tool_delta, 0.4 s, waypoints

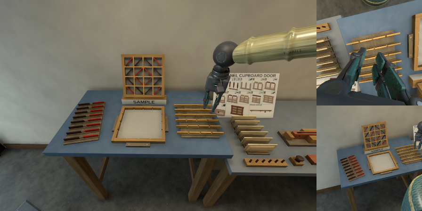R 240 411 494, 0 100 0, -87 0 49, 26. Base. Camera 604, 0 64 76, 100 0 0

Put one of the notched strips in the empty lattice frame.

R520504548500500552500 B500500500
